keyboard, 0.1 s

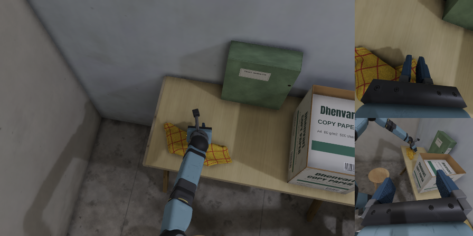R 660 1050 47, -82 26 51, 38 -40 83, 94. L 37 1401 505, 7 74 67, 99 0 -10, 14. Camera 1459, -4 93 36, 100 4 0

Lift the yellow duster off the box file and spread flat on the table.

L> f8
